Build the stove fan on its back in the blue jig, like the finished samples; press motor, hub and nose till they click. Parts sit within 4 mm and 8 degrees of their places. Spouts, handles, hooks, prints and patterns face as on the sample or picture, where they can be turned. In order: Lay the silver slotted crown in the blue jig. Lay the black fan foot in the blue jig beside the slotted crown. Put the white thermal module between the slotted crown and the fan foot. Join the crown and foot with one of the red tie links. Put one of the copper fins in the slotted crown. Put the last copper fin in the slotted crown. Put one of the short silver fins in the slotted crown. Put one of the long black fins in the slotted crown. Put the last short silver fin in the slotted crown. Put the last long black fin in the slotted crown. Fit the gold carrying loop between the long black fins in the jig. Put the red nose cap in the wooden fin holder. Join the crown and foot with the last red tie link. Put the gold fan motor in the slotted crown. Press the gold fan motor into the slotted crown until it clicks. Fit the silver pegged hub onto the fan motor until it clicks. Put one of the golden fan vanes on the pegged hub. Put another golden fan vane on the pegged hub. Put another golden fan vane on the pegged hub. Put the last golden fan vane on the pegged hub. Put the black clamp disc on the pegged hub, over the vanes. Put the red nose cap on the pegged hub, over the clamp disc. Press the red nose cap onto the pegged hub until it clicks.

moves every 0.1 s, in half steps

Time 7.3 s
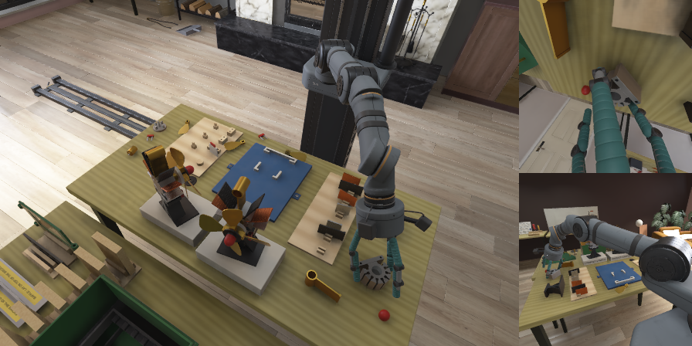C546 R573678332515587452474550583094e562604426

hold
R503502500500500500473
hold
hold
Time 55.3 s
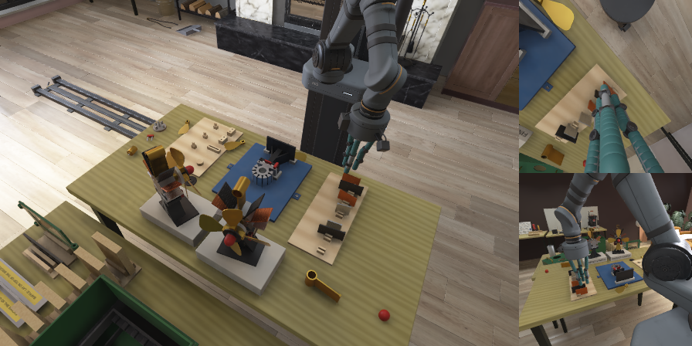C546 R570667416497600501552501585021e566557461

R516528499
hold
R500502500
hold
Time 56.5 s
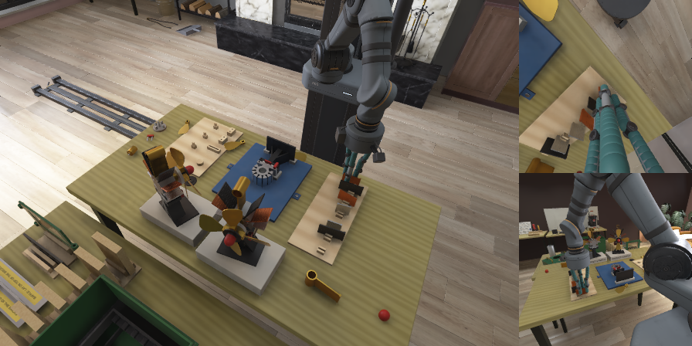C546 R571678416501600501552499586021e565561456

hold
hold
R500500500499500502479
R500502500
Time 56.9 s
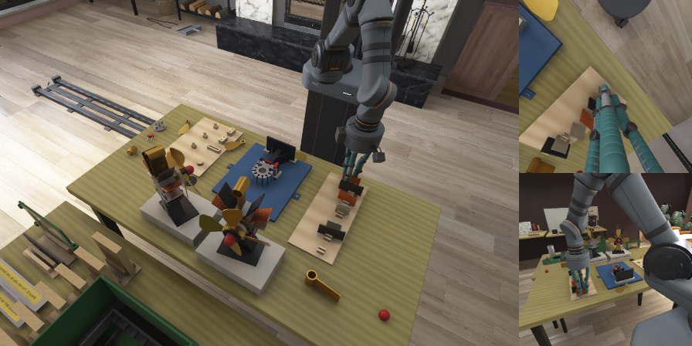C546 R571678416500600500552500586020e565561456

hold
R500498500
R500498500
hold
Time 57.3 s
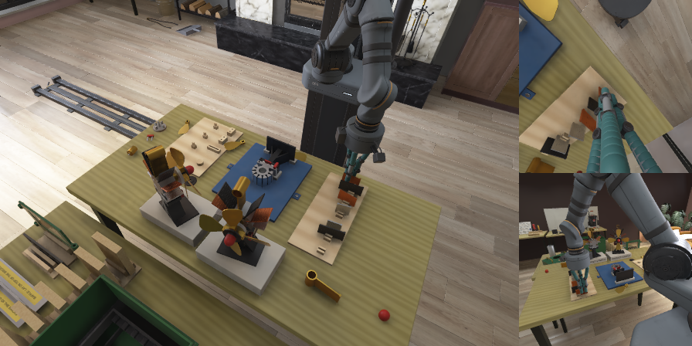C546 R571678416500600500552500586008e566561456

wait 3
R500496500
hold
hold
R497466500
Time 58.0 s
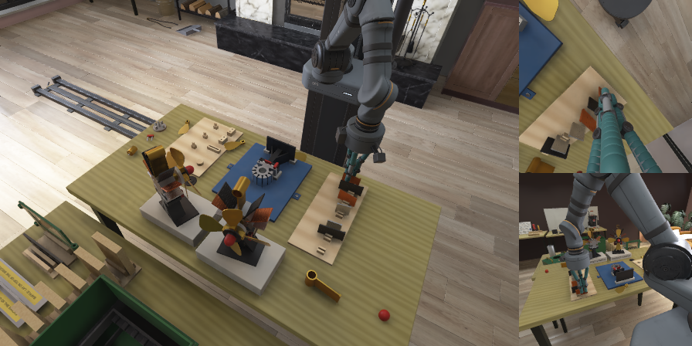C546 R571678416499600500552500586007e566561456

R489438502500498497500
R456422503497492498500
R414420511496490499500
R493494510498500499500 B500499500
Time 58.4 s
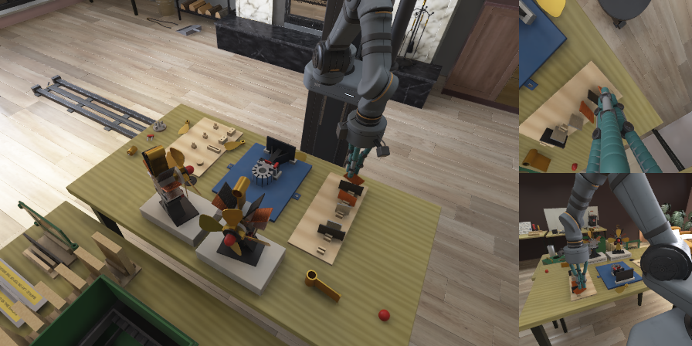C546 R570671415503600501547497588009e562558461

R508502503499502502500 B500499500
R518510495
hold
hold
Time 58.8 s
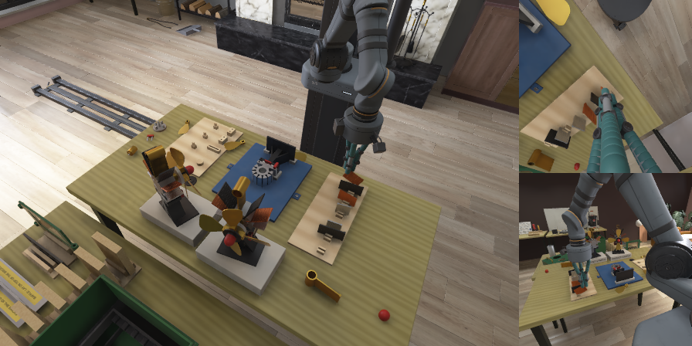C546 R570670417503600501547498588006e563558460

R510514492497502500500
R510520492497504500500
R510526492
R510530492500504500500
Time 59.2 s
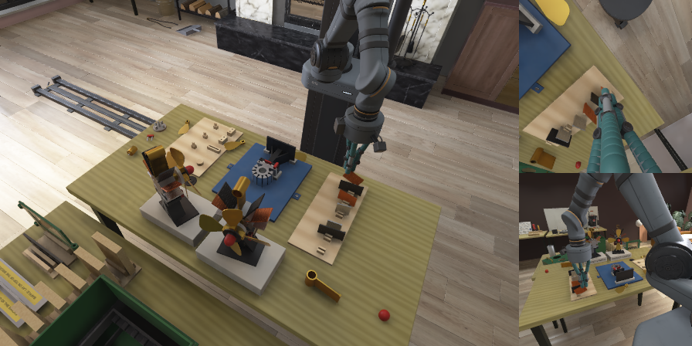C546 R570670417502600499548500587006e563558460

R511536491500506503500
R511540491
hold
R516534487502502501500
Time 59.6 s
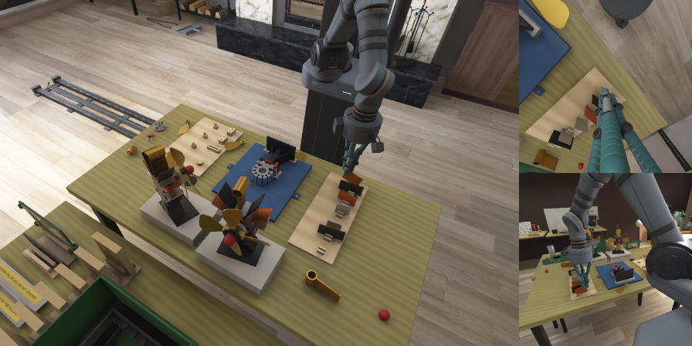C546 R569671418501600499550501586006e564558460

hold
hold
R516520487
R514512490501502498514
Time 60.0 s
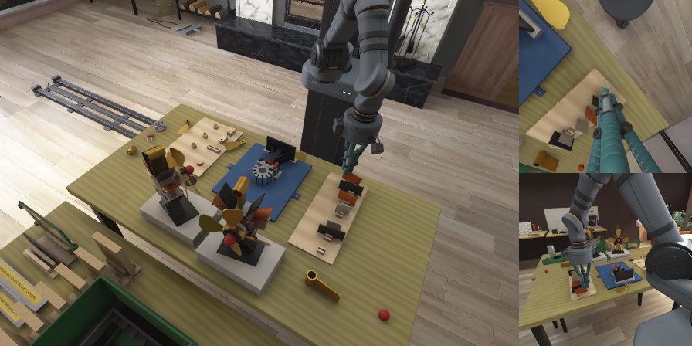C546 R569672418500600499551501586006e564558460

hold
R513510492
hold
hold
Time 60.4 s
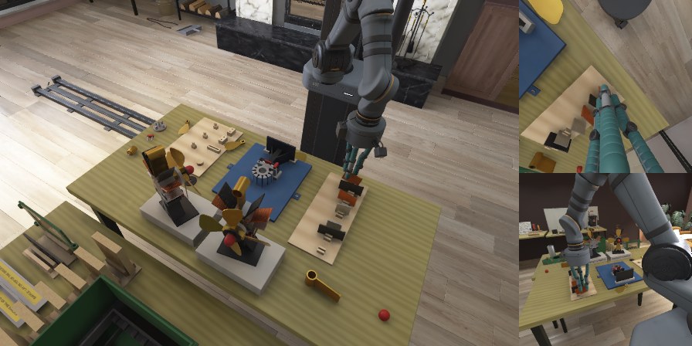C546 R571673416500600500551500586020e565559459

hold
hold
R501502498
hold
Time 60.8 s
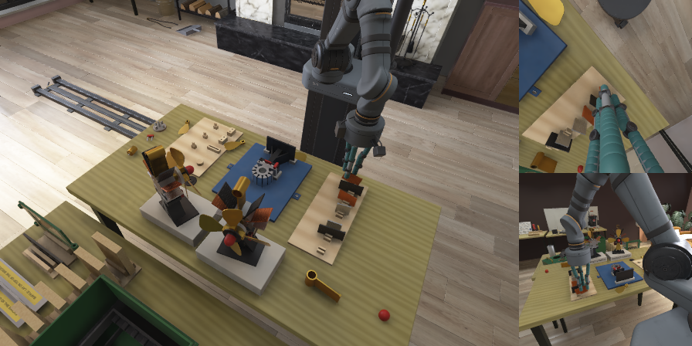C546 R570673417500600500551500586020e565559459

hold
hold
hold
R500502500
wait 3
R498506499502488504500
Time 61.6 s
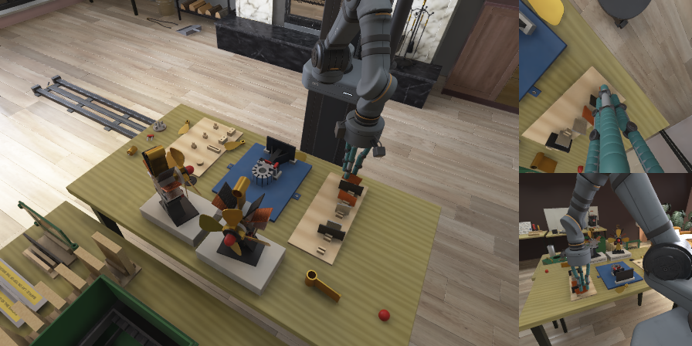C546 R570673417500600500551500586020e565559459

R496510499503478507500
R496512502505474506500
R496512502507472507500
R494512501507470507500
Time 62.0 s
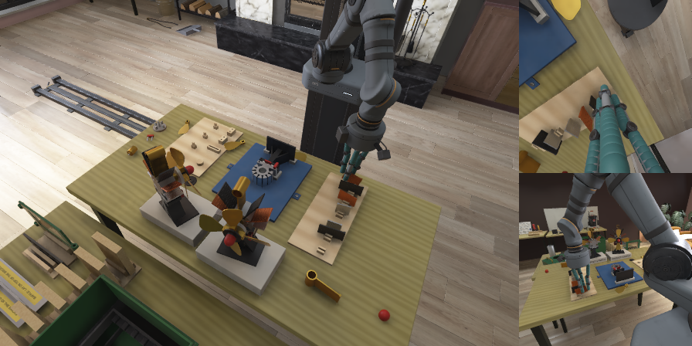C546 R569676417495600503534499594020e567561456

R494512501507472507500
R494512501510472507500
R494512501510472507500
R494510501508474506500
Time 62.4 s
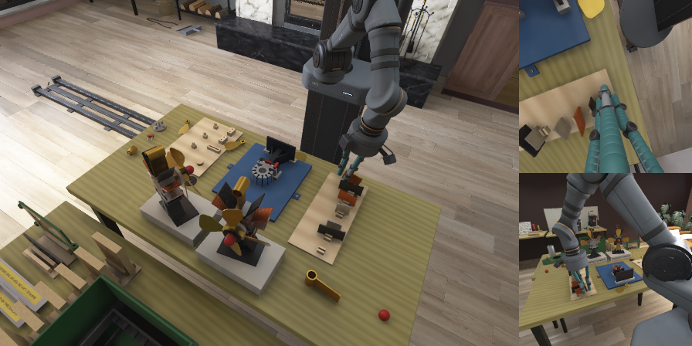C546 R568678417489599508513493599020e569564452

R496508502507478505500
R497506500503488502500
hold
R500500500500500500500
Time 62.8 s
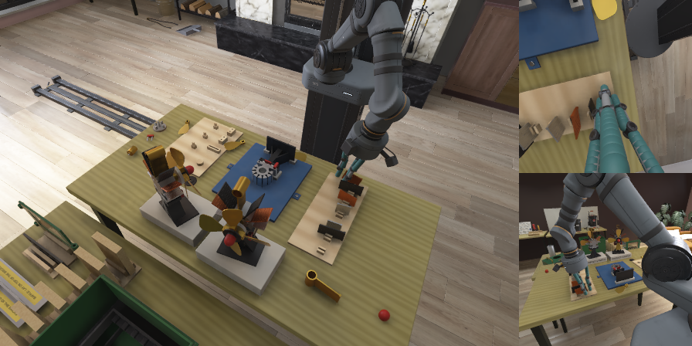C546 R568680417486598510503490599020e570565451

hold
R500500500500500500480
hold
R500502500
hold
